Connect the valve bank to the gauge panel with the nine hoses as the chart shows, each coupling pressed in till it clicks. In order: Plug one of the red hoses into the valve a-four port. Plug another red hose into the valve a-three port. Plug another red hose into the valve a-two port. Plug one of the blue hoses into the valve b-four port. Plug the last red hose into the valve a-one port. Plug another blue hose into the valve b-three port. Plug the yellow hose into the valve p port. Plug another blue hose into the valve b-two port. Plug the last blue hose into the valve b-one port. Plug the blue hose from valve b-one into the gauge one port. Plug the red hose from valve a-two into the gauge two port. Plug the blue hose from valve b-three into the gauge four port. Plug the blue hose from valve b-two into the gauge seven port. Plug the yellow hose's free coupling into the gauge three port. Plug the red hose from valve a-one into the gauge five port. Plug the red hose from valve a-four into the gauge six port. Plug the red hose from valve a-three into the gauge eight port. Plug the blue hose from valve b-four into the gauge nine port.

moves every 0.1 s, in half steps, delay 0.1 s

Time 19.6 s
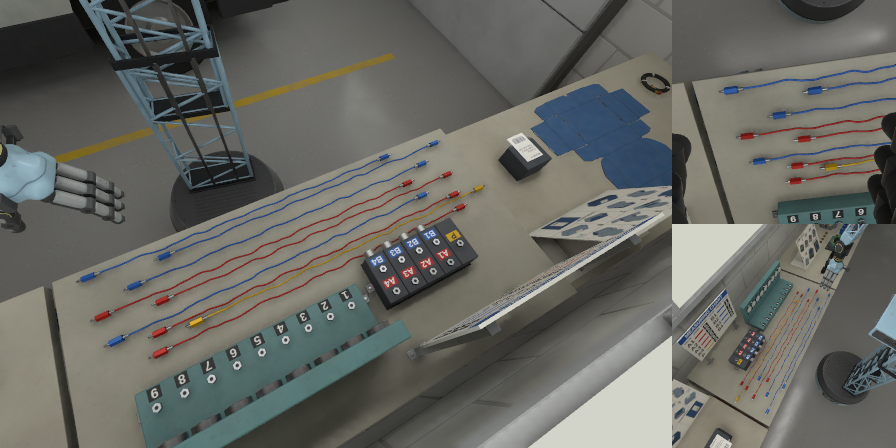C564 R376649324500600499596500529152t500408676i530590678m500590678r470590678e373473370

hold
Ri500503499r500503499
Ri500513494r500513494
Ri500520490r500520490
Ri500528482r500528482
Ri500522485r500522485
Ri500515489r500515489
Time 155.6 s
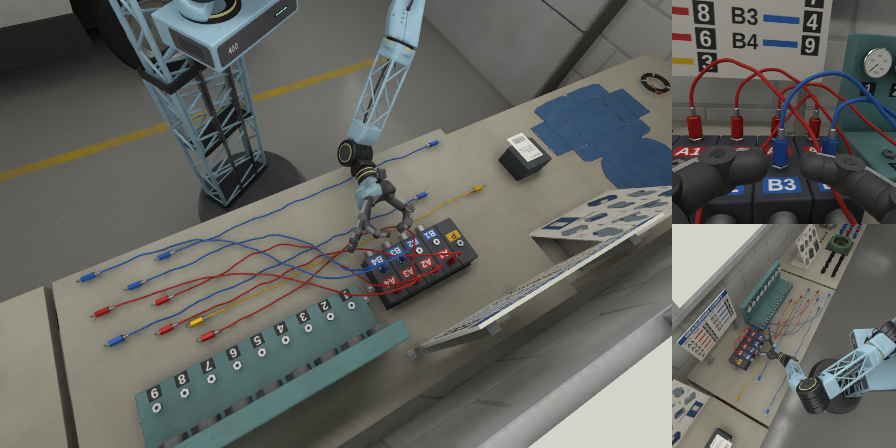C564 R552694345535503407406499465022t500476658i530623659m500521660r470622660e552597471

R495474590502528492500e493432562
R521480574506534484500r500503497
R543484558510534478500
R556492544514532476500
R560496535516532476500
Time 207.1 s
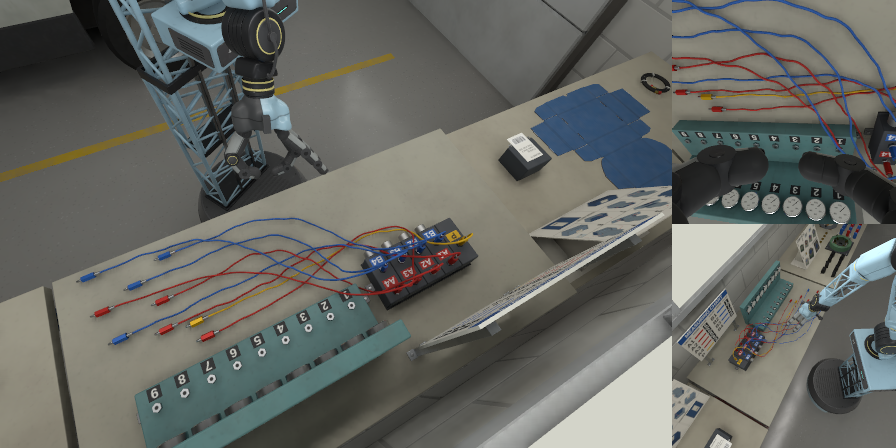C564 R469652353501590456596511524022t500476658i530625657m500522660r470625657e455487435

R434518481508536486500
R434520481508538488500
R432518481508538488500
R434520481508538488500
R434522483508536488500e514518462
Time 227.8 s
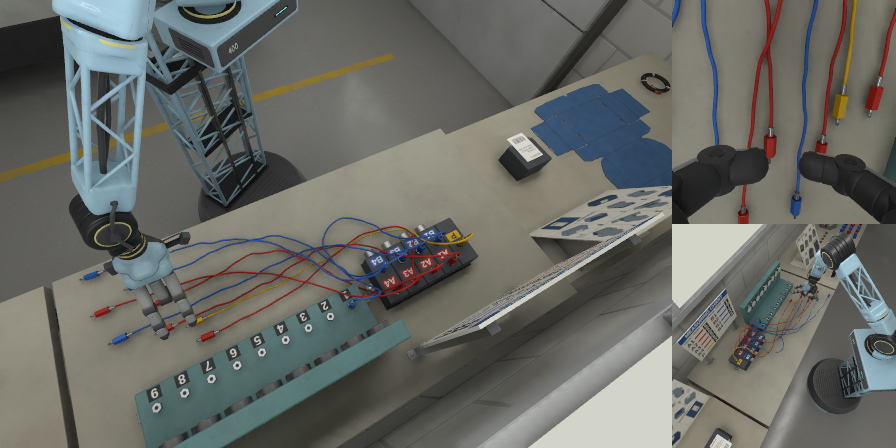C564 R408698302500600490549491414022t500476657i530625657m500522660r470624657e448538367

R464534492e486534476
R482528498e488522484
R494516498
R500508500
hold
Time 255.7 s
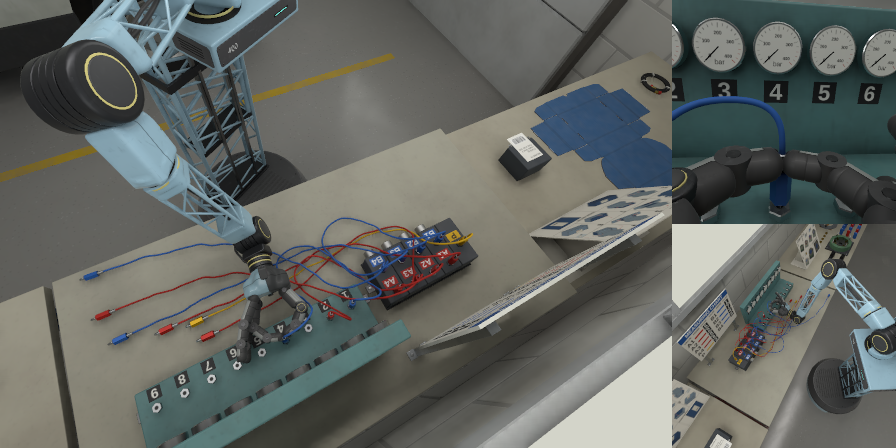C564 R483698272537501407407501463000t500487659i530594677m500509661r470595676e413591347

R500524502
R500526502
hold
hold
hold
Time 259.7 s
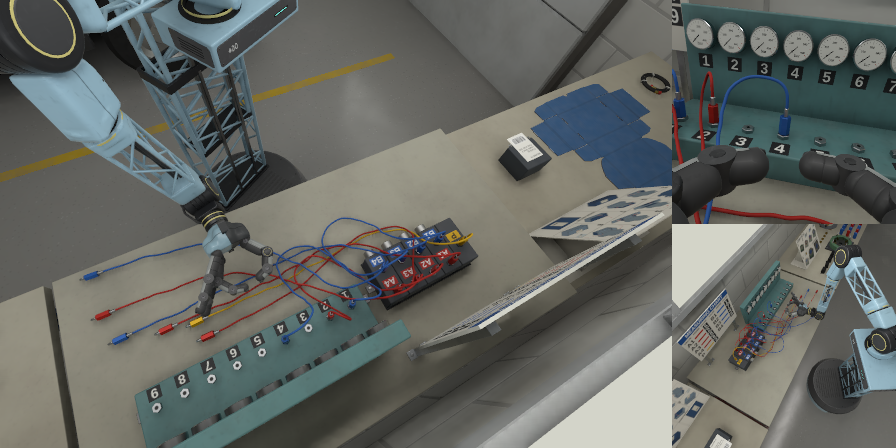C564 R459692301562516423423492437022t500476658i530625657m500522660r470624657e398567355

R416494481500468528500
R424496479500470530500
R428496477502470530500
R432496477502472532500
R436496477502474534500
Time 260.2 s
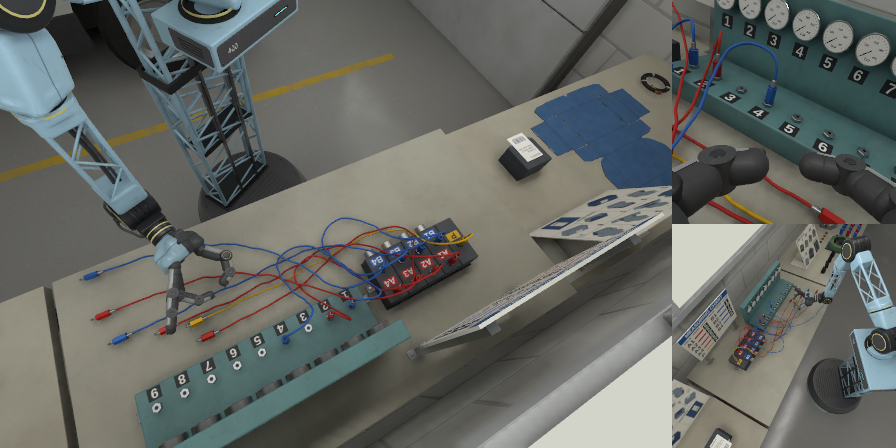C564 R441692296574533441446476419022t500476658i530625657m500522660r470624657e397556359

R440498479502474534500
R442498479504476534500
R444498478504476534500
R446498480502478536500
R448498480502478536500
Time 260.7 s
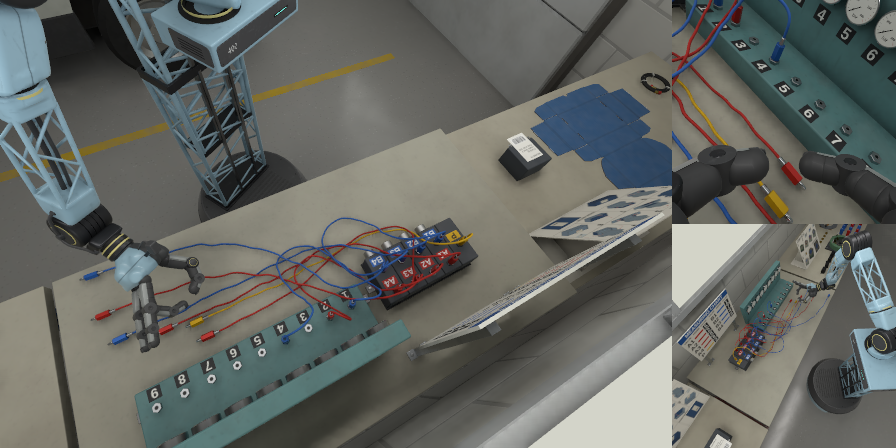C564 R426692292572555458473466410022t500476658i530625657m500522660r470624657e403549361

R450498478504480536500
R450498480504480536500
R452500482504480536500
R454500482504480538500
R456500480506480538500
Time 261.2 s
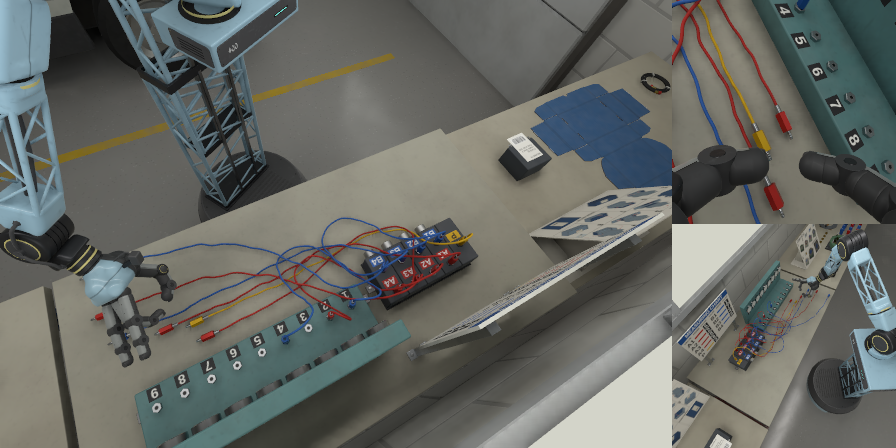C564 R413693287558576471500465406022t500476658i530625657m500522660r470624657e414546361

R456500480506482538500
R456502482504482538500
R458504482504482538500
R460504482504482538500
R460506482506482538500e558516493
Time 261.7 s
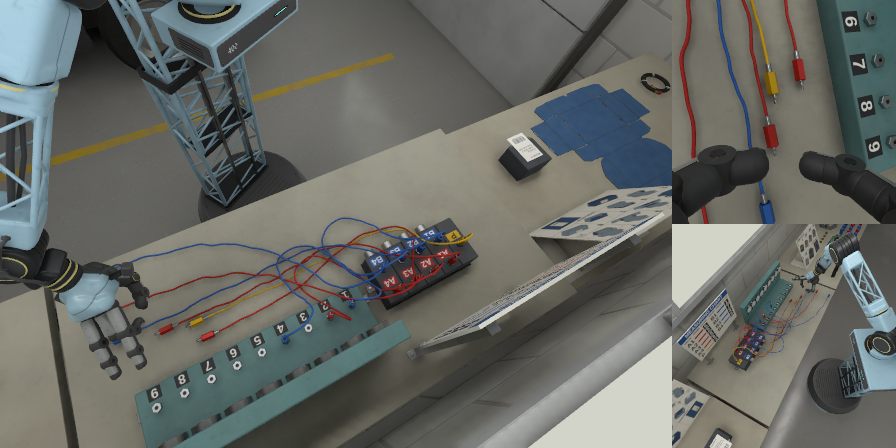C564 R401693283535592482526473407022t500476658i530625657m500522660r470624657e427547359

R460506484506482538500e558520493
R460506484506482538500e562526491
R460512484506484538500e562534489
R454518482504484536500
R450528482504488530500
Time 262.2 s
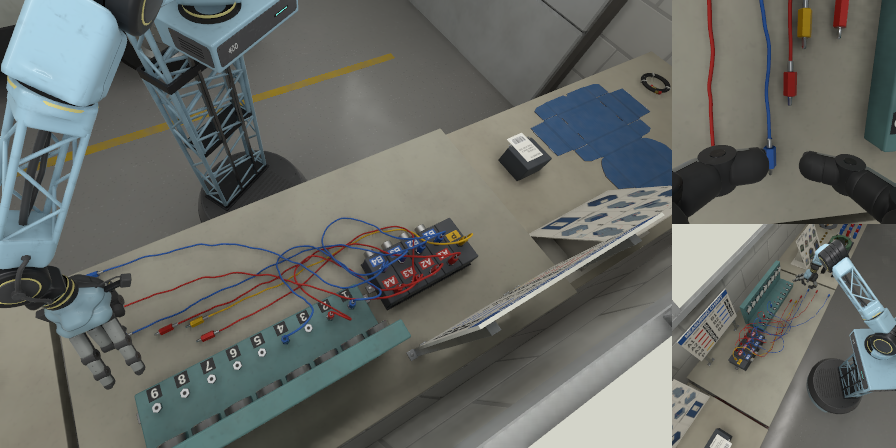C564 R390696278507599490546488412022t500476658i530625657m500522660r470624657e440554357

R456536486502494518500
R470538490
R484532496500500504500
R496520500
hold
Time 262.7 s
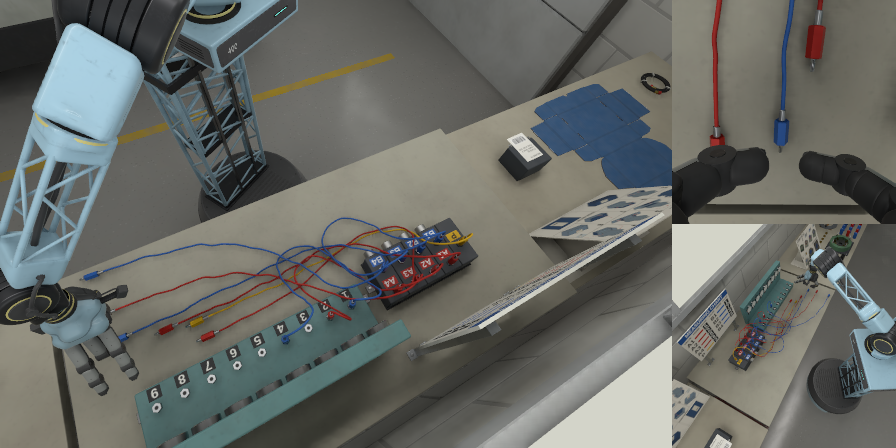C564 R383703276498600492549494413022t500476658i530625657m500522660r470624657e441564353

R500502502
hold
hold
R506516500
R508532500
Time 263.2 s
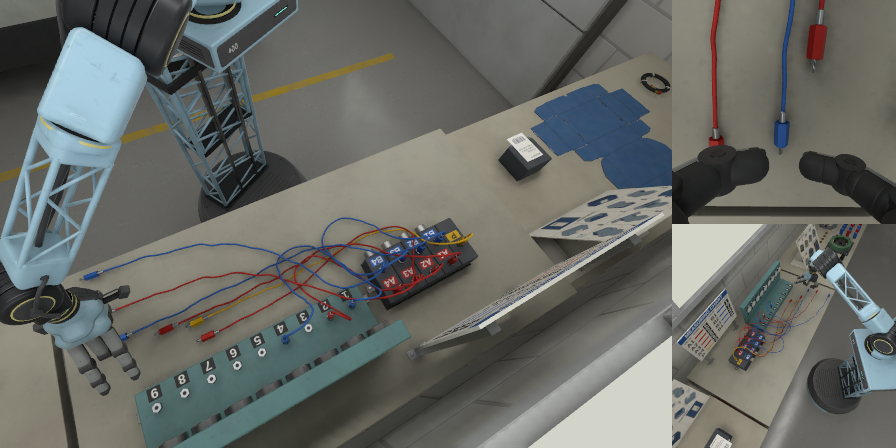C564 R383704276498600492549494413022t500476658i530625657m500522660r470624657e441564353

R510556502
R508564500498502500500e488534488
R506566502e486536488
R502552500
R500540500
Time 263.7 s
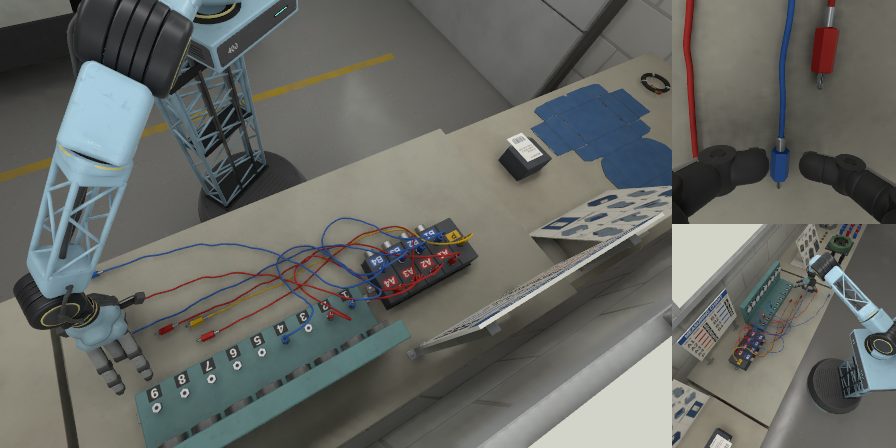C564 R384719276498600491548493412022t500476658i530625657m500522660r470624657e439573350

R502526500
R500514500
hold
hold
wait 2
Rt500501500m500498499
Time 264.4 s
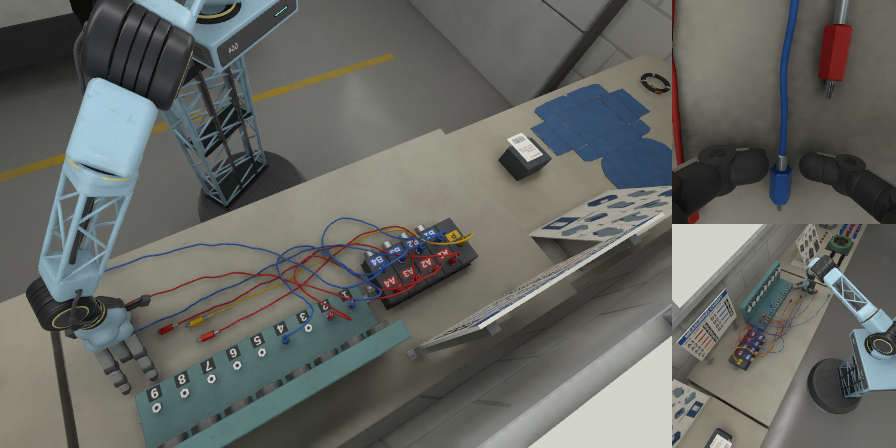C564 R385723276498600491548493413022t500476658i530625657m500522660r470624657e439576350

Rt500505500m500495499
Rm500495500
Rm500495500
Rt500503500m500495500
Rt500503500m500495500
Rt500503500m500495500
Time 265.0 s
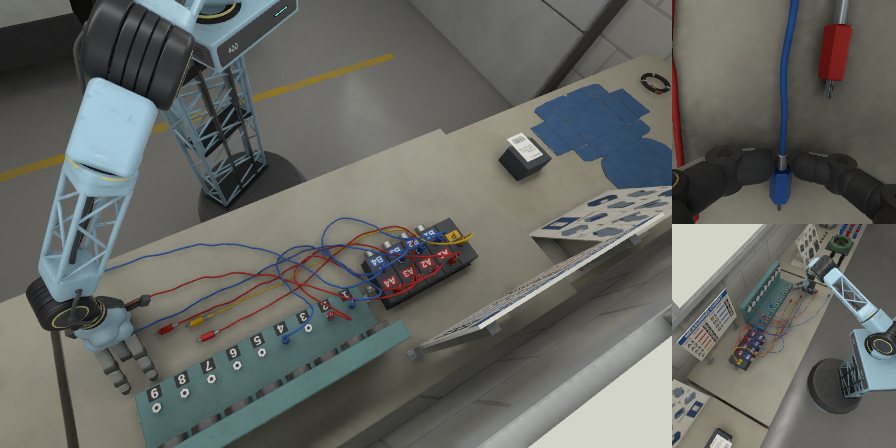C564 R385723276498600491548493413009t500482658i530625657m500514660r470624657e439576350

Rt500504500m500495500
Rt500504500m500495500
Rt500502498m500495497
Rt500509494i500497503m500485490r500494505
Rt500506495i500495505m500489492r500493506
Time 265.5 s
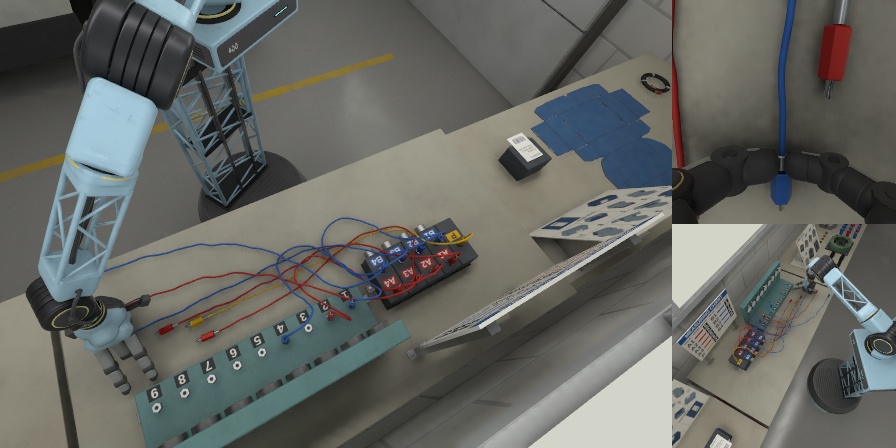C564 R385722276498600491548493413001t500485657i530624657m500509659r470624658e439576350

R500496502t500506497i500494505m500491495r500493506
R500480502i500495504m500490495r500492506
R502460500500502498500t500507497i500496503m500489494r500492506
R504446500496508490500i500497502m500488493r500492506
R506442502494514482500t500508496i500498501m500487493r500492505
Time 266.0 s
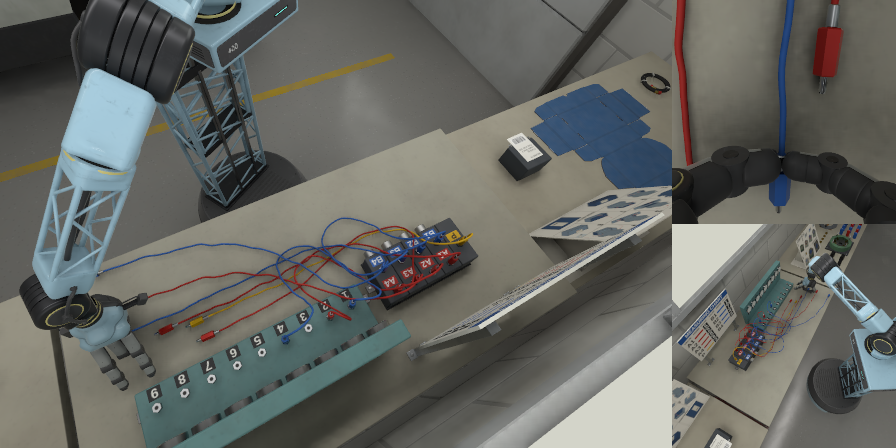C564 R385716276500600490546491412000t500486657i530612667m500509660r470612667e439571351

R504448504492520476500t500509496i500499500m500486492
R504456502492524472500t500509495m500485491e438450513
R506464502492526468500t500510494i500504497m500484490r500496502e428456513
R506466502492526466500i500507495m500483489r500498501e428460515
R508468504492526466500t500511494m500482489r500499500
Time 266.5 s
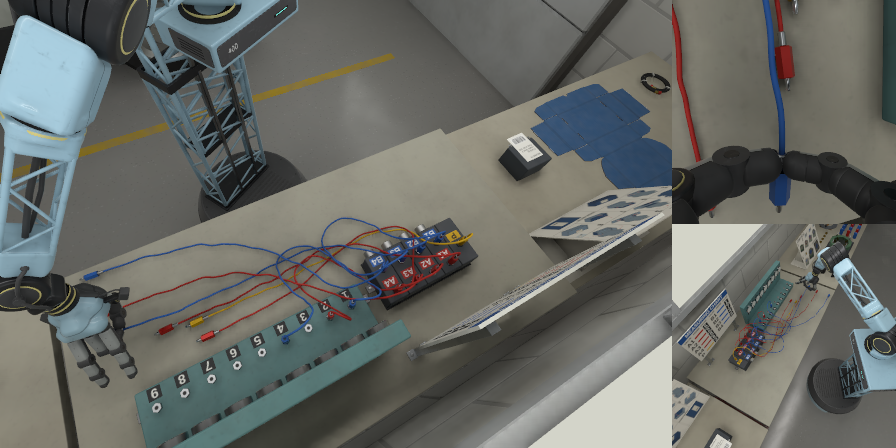C564 R387705276520596481524476406000t500486658i530607671m500509660r470604672e425559354

R512466504492524466500i500507495m500481488r500502499
R512468504490524466500t500512493
R514468502490524466500i500506496m500480487
R514470504492524466500t500513492m500480486
R518468504492524466500
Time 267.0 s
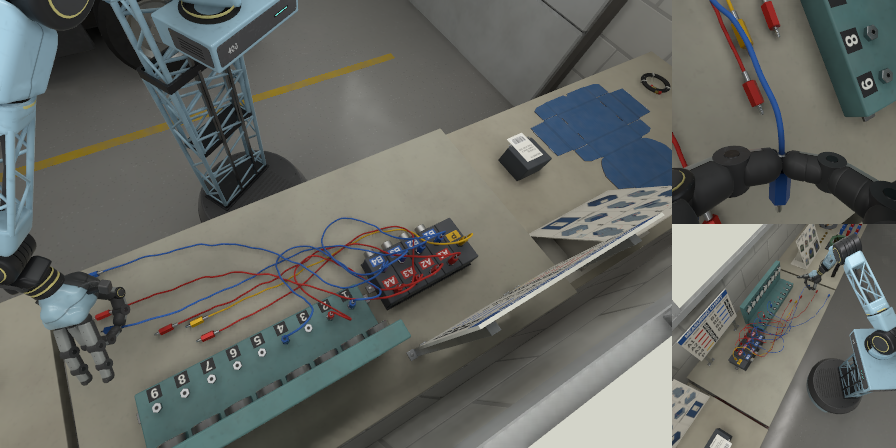C564 R391697277540586467496466406000t500486658i530612668m500509660r470606671e412551359

R520470504490524466500i500502498m500478485
R524472504490524464500t500514491i500501499m500478484r500499500
R526474504490522464500e444488518
R528476504492522466500t500515491m500476483r500499501e448490516
R532476506492522466500
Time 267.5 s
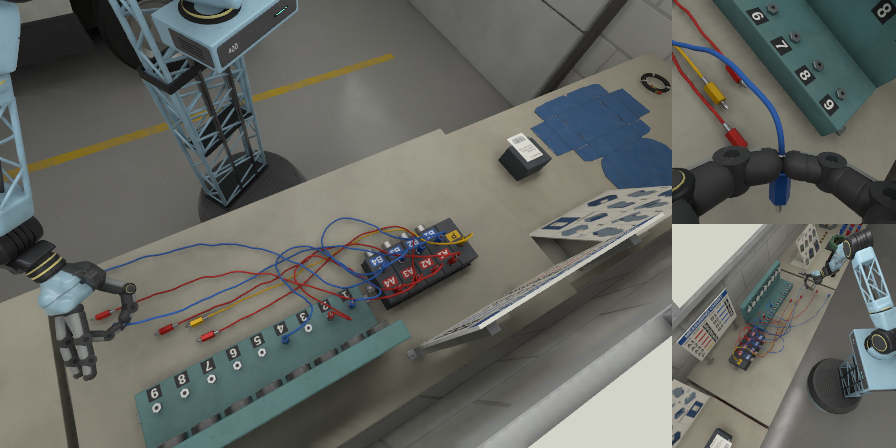C564 R397690277554569451467465413000t500486658i530610669m500509660r470605671e399547363

R536478506490522466500t500516490i500502498m500475482r500498501
R538482504490522466500i500502499m500474481r500497502
R540484502492524466500t500516489m500474480r500497501
R542484502492524466500i500503498m500473480r500497501
R546486502490522466500t500517489m500473479r500497501
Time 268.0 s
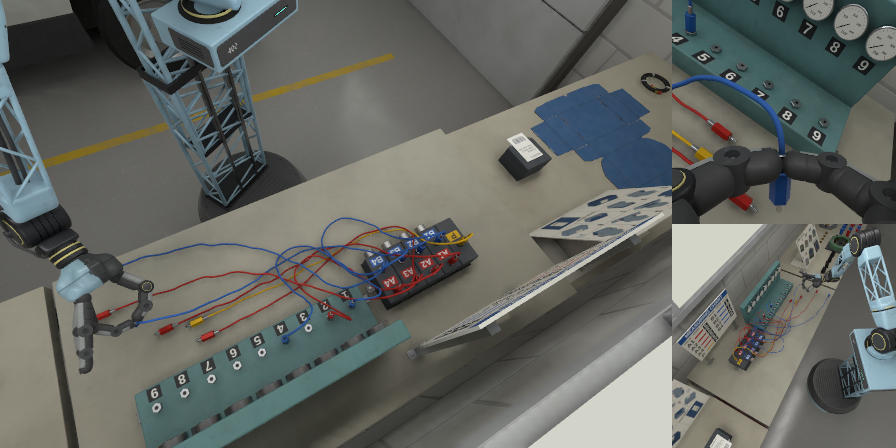C564 R407684277559548435441472425000t500486658i530610669m500509661r470601673e392547365

R548488502490522466500t500517488i500500499m500472478r500497502
R552490500490524466500t500518488
R556490496490526466500t500518487m500471477
R556492492490526468500m500470476
R558496485488526470500t500519487
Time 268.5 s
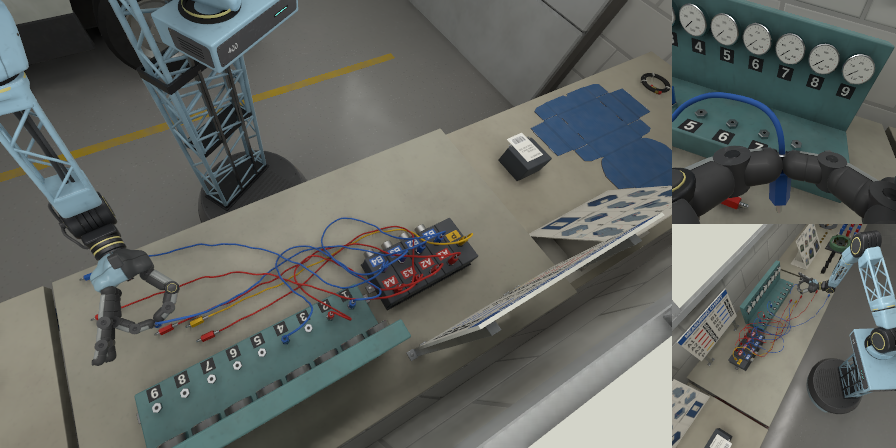C564 R419681276554526420420486441000t500486658i530604673m500509661r470599675e388552364

R560498479486526470500t500519486m500469475
R560502471484526472500
R556506464484526474500t500520486i500505496m500468474r500499500
R554514446484520480500
R553520430486514488500t500521485i500505497m500467472r500498501
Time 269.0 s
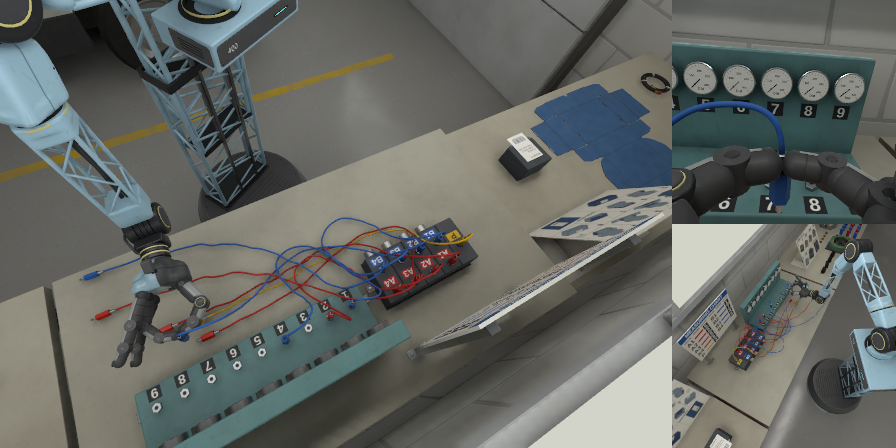C564 R433681267540505408408499460000t500486658i530603673m500509661r470597675e389567357

R547526420490508494500t500520486i500505497m500469474r500498501
R541530424t500520485m500468472r500497501
R530532444t500521484m500467471
R518530466
R508524486
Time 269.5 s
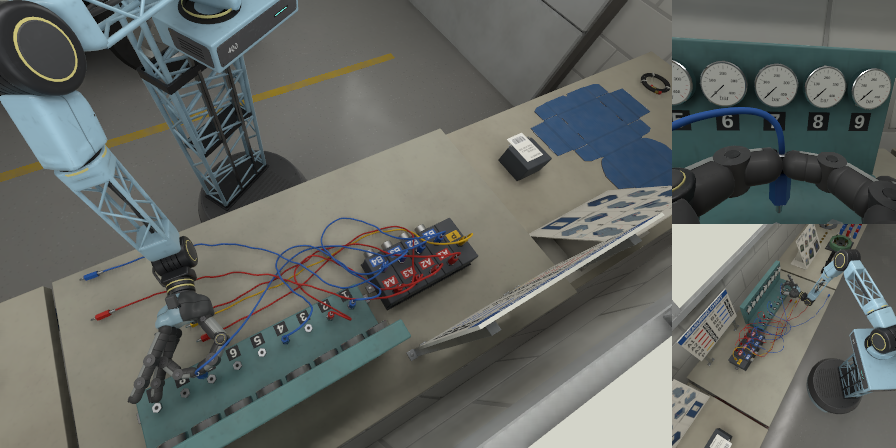C564 R442688251536499407407500464000t500486658i530608670m500509661r470594676e396581352

R502518496
R502510498t500519487i500499501m500470475r500498501
Rt500516490i500496502m500474480r500494503
Rt500512492i500495503m500479484r500492503
Rt500510494i500497502m500482488r500496502
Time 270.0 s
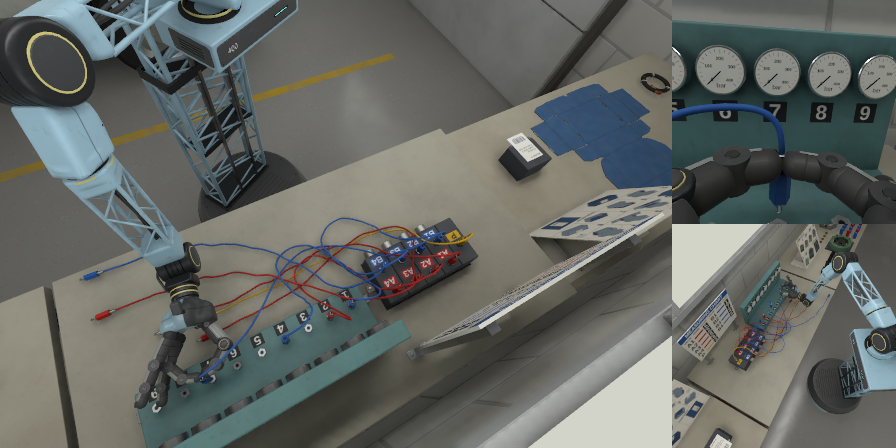C564 R442691250536499407407500464000t500486658i530604672m500509661r470590678e396584351

Ri500497501r500501499
R500502502i500500499r500505498
R498508502502500500500i500502498
R498514500i500498501r500504499
R500516500504500500500i500494503
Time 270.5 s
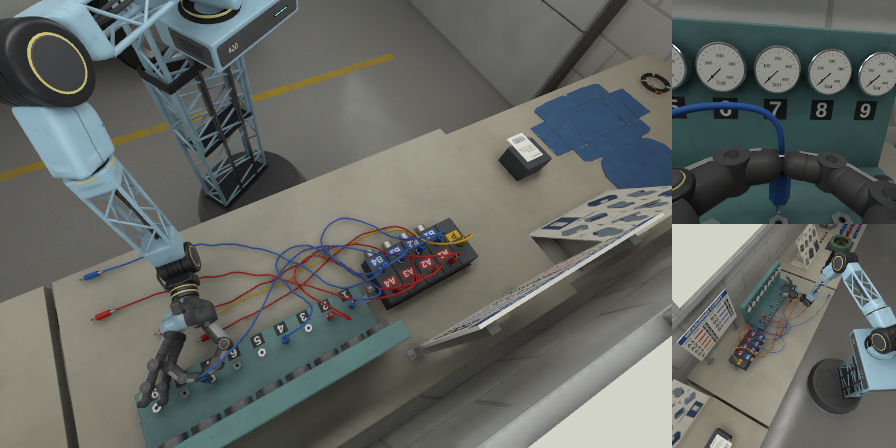C564 R442692251536500407407500464000t500486658i530603672m500509661r470593677e396584351

R502516500
R500514502
R500516502
R500514500i500498501
R500510500
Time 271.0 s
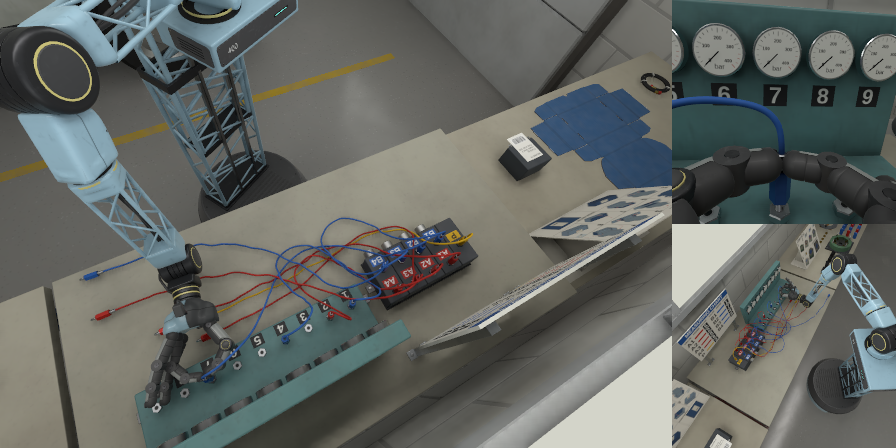C564 R442696250536501407407501464000t500486658i530597676m500509661r470594677e397587351

Rt500512492m500479484r500501499
Rt500514491m500476482
Rt500517489i500499500m500473479
Rt500519487m500470475
R500506502t500521484m500467470
R500512502
R500520502
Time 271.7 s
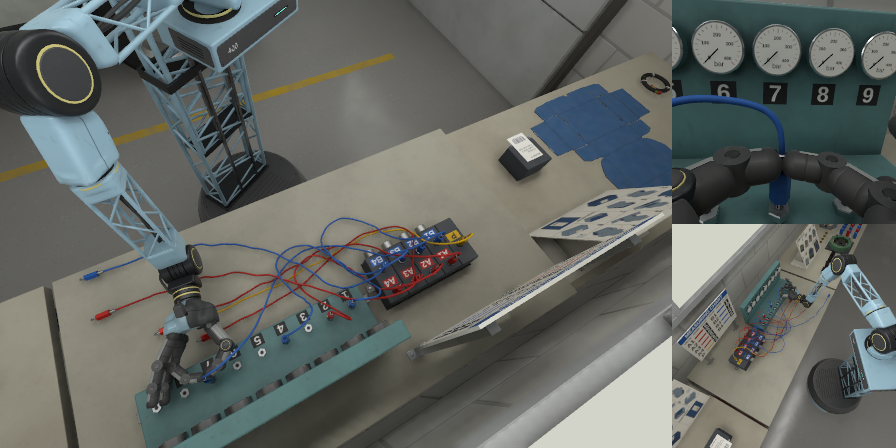C564 R442697250536501407407501464000t500486658i530595676m500509661r470595676e397588351

R500524502t500521485
R500524502
R500524502
Rt500521484m500467472
hold
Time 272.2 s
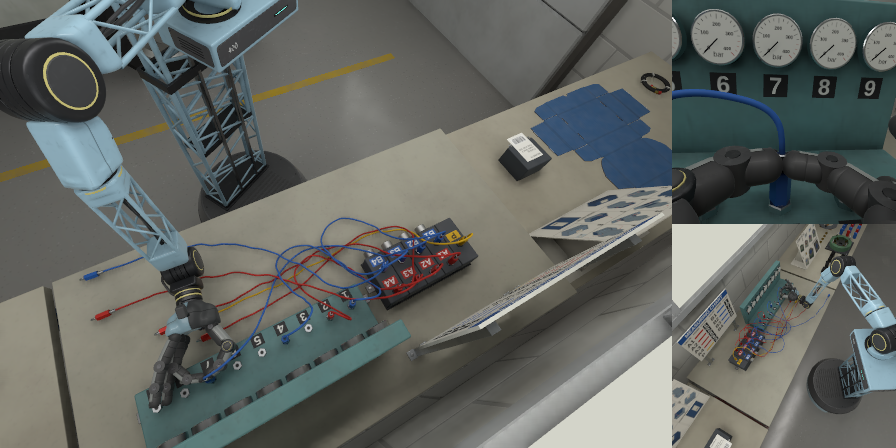C564 R442699250536501407407501464000t500487658i530595676m500509660r470595676e397591350

hold
R500506502
R500502502
R500498502
R500496502
hold
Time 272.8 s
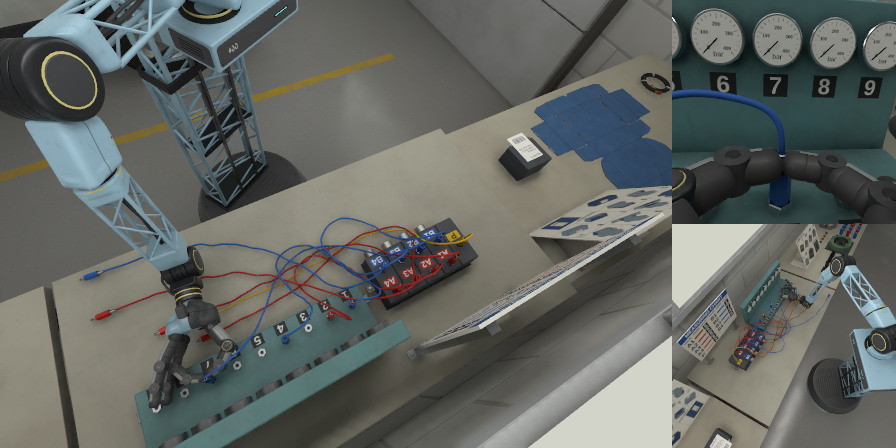C564 R442699250536501407407501464000t500487658i530595676m500509661r470595676e397590350

hold
Rt500511493m500481488
Rt500500499m500499500
Rt500499500m500501500
hold
Rt500499500m500501500
Rt500498500m500501500
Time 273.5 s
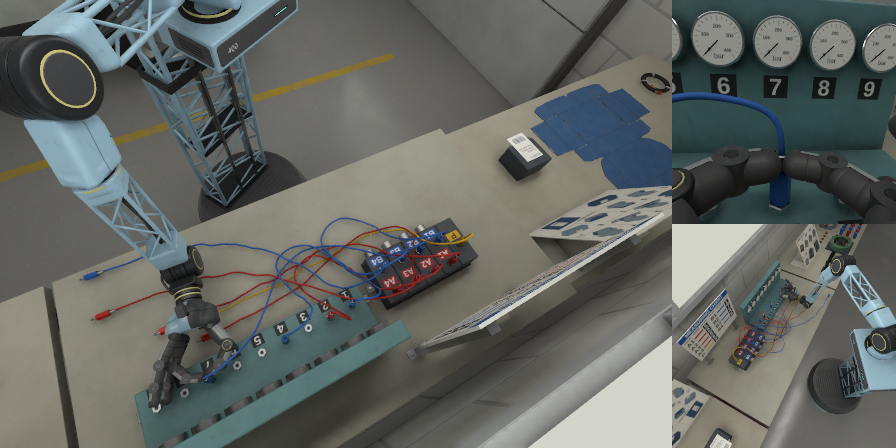C564 R442699251536501407407501464001t500485658i530595676m500510661r470595676e397589351

Rt500494500i500502499m500506500r500502499
Rt500492500i500515492m500511499r500515492
Rt500491500i500517491m500512500r500517491
Rt500494500i500516490m500507500r500516490
Rt500498500i500516489m500503500r500515490
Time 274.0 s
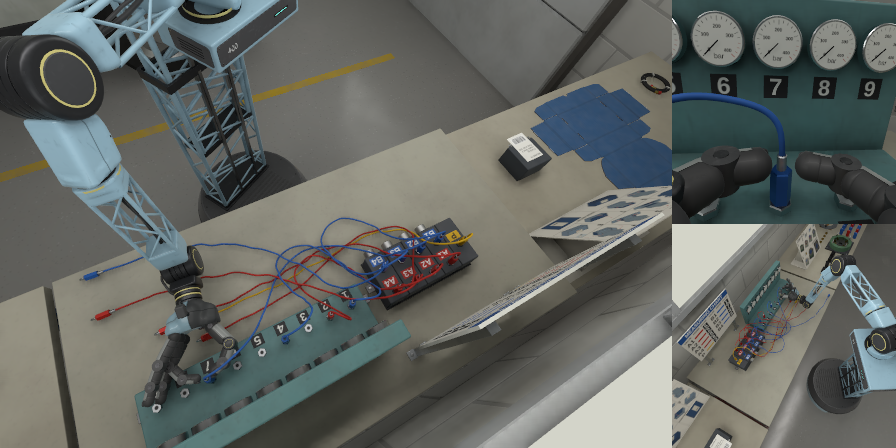C564 R442699251536501407407501464021t500477658i530611668m500521661r470611668e397589351

Ri500513490r500513490
Ri500510492r500510492
hold
R496500510i500504497
R488498528
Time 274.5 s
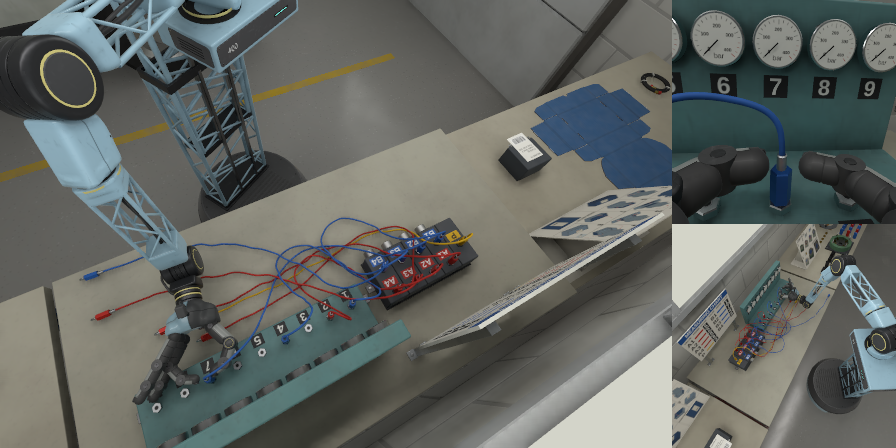C564 R442699251536501407407501464022t500476658i530623659m500522660r470621661e397589351

R478496550i500502498r500505496
R471494570
R469492576502498504500
R473490568504498508500r500501499
R482488550508498514500
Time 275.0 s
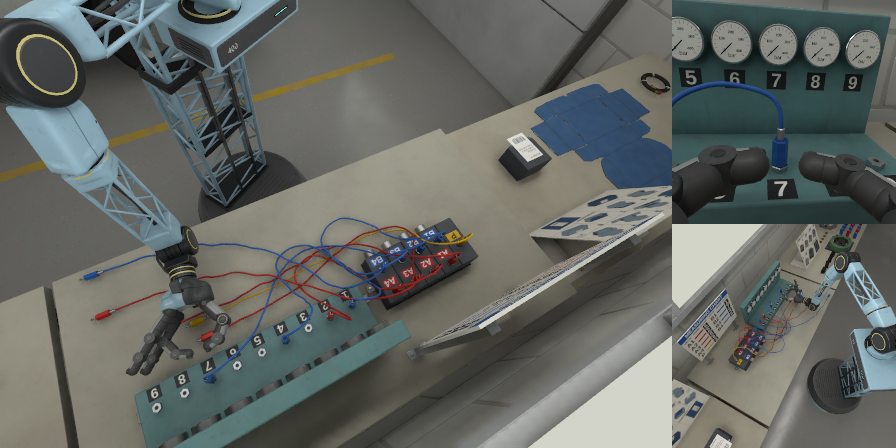C564 R435697267537504407407499463022t500476658i530625657m500522660r470625657e391582353

R488490534512498524500
R490490524516496532500
R492490520516494538500
R494490518516494538500
R494490516516494538500
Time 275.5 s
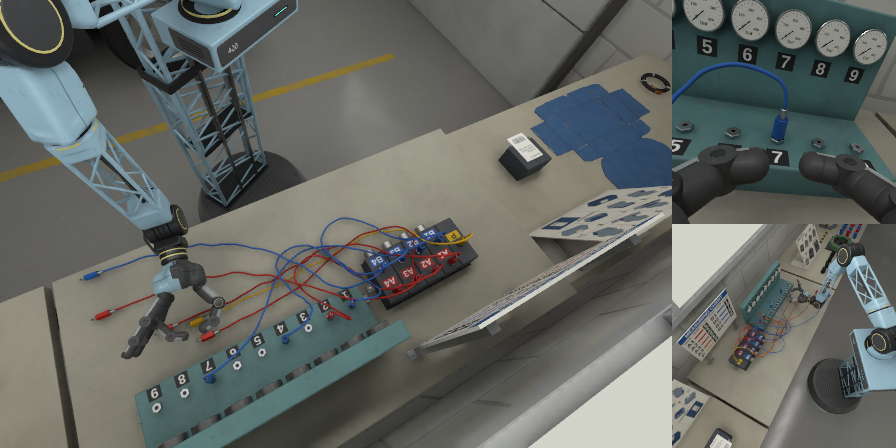C564 R433696274536525410411479459022t500476658i530625657m500522660r470625657e398565355

R492490516516492536500
R492488516514492536500
R492490518514490538500
R496488518516490538500
R494488518516490536500
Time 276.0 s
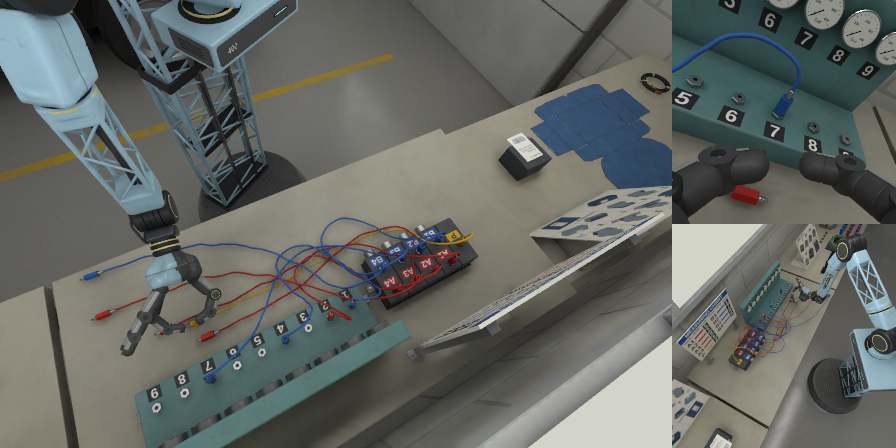C564 R431694278531546417425459449022t500476658i530625657m500522660r470625657e411549360

R492488518516488536500
R494490518516488536500
R496490518516486536500
R494490518516486534500
R492490518516486534500
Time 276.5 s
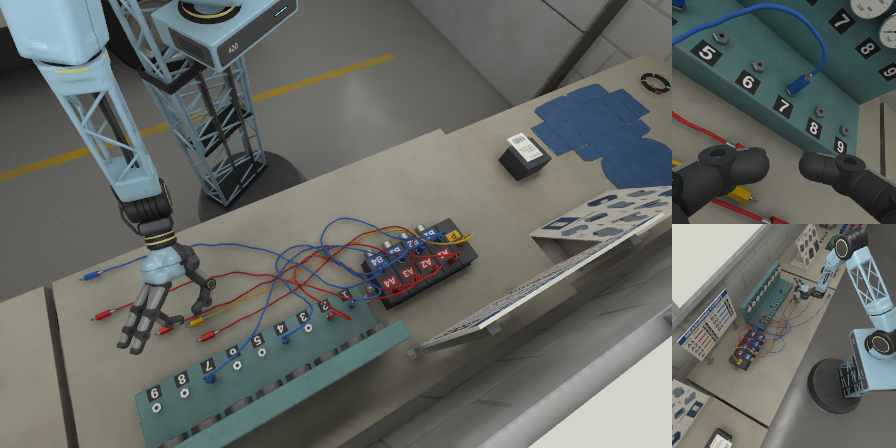C564 R429692283524564427446447435022t500476658i530625657m500522660r470625657e423537365

R492490518518484532500
R494492518518484532500
R492492520520484532500
R494494520520482532500
R494494520522480530500
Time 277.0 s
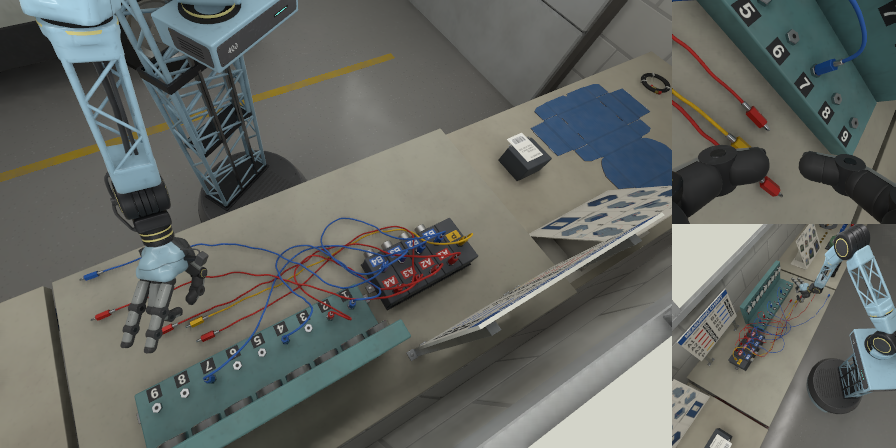C564 R427691288514580441471446421022t500477658i530625657m500522660r470625657e432529371

R492496520522480528500
R492496522522482526500
R494500524524480526500
R492498522524480524500
R490500518524480520500
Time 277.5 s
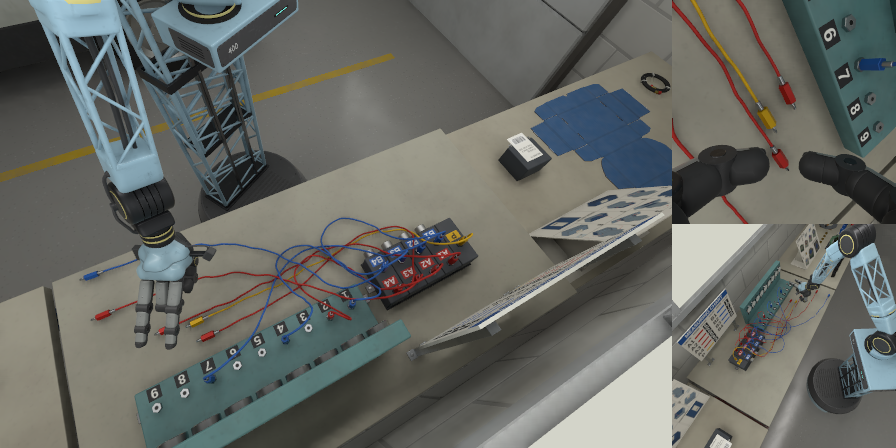C564 R425690294503591459497459409022t500477658i530625657m500522660r470625657e427524374

R490500518526482518500e396504503
R492500520528480516500e394514501
R494502524530478516500e404522497
R492504522530478514500
R492504520530478512500
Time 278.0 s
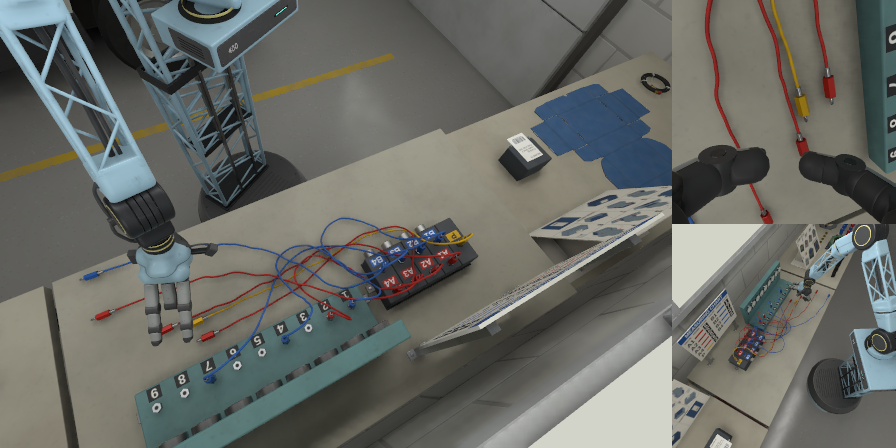C564 R422691300494598480519482403022t500477658i530625657m500522660r470625657e405527374

R494506522532478508500
R492506522534478506500
R490510522534480504500
R492514520534480504500
R492518520534480502500
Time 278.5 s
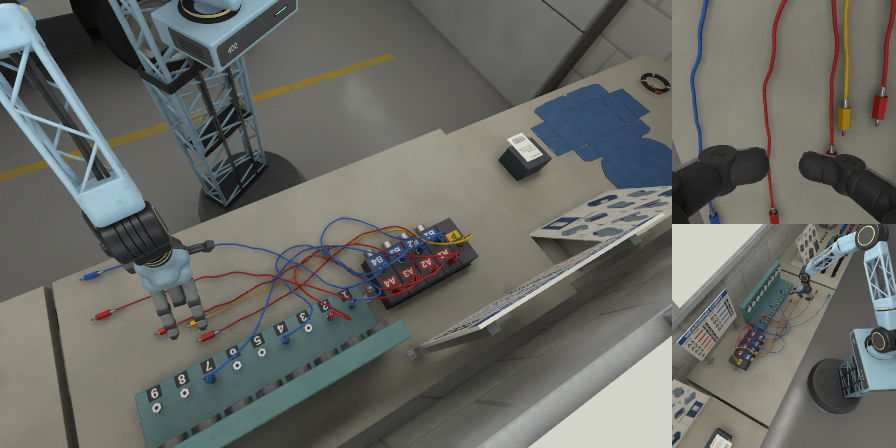C564 R420693306489599507537510408022t500477658i530625657m500522660r470625657e394537370

R494524520532482498500
R492534516522490498500e480556476
R494540512512496500500e488546480
R498536508
R500522504
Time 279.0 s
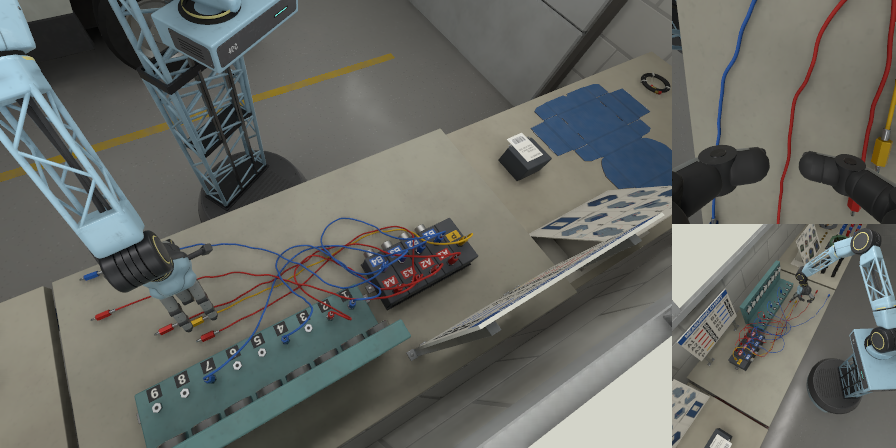C564 R419700310489597522545525414022t500477658i530625657m500522660r470625657e390549365

R500510502
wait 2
R500500500
hold
R500512498
R502528496
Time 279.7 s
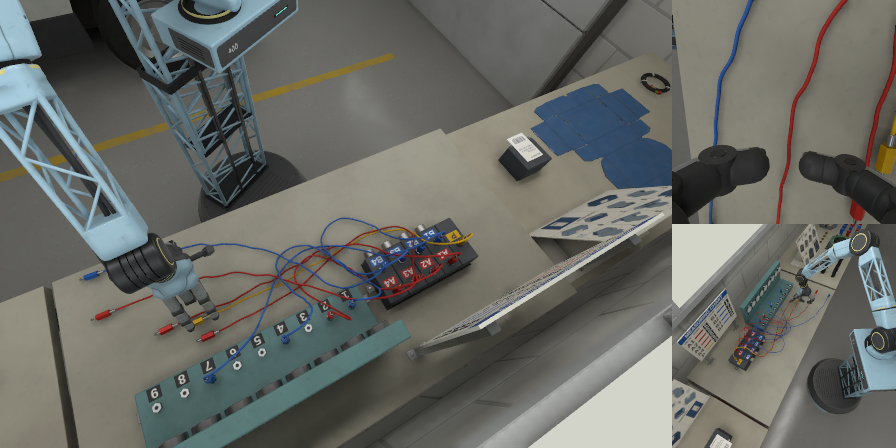C564 R418702310489597522545525414022t500477658i530625657m500522660r470625657e391550364

R504548496
R504560496
R496554510
R486538528500500500500
R476518546e480494508
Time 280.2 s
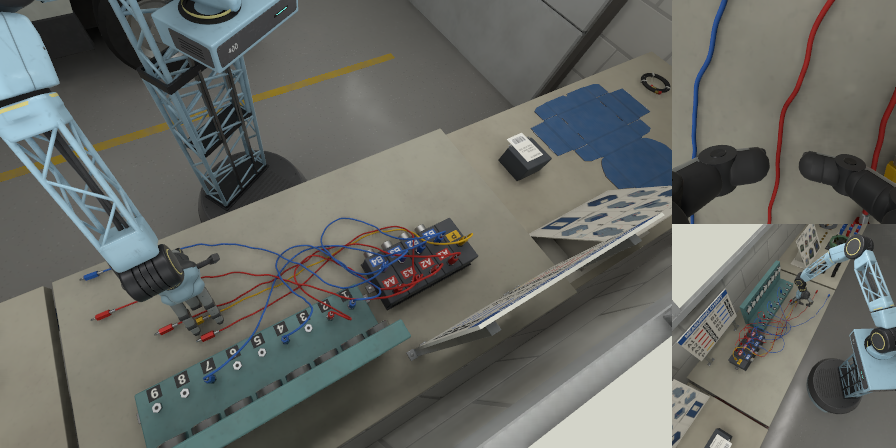C564 R418714310489597522545525414022t500477658i530625657m500522660r470625657e392557360

R470506556e476480516
R469500560e476472520
R471500560e482472520
R474498550e484478516
R480500538e488484512
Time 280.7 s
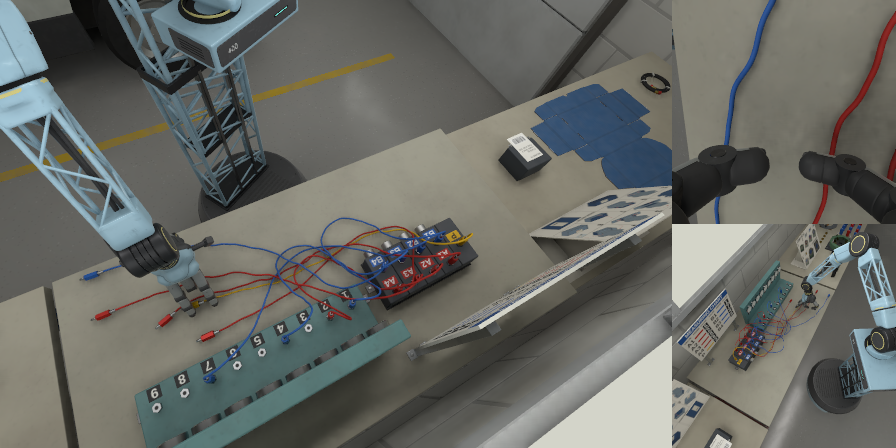C564 R411716324489597522545525414022t500477658i530625657m500522660r470625657e387552365

R492486510e494486508
R504472488e500488506
R516458458492500498500e502478510
R523456440480500494500
R527460428470500490500
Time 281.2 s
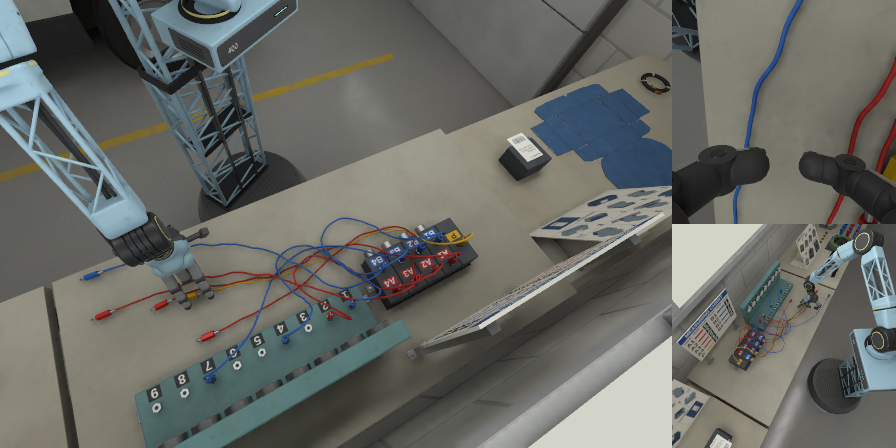C564 R411710322490598519545521413022t500477658i530625657m500522660r470625657e386546367

R531466424464500488500
R529478430468498488500
R525486442474498490500
R518494460482500494500
R512496472e504502498
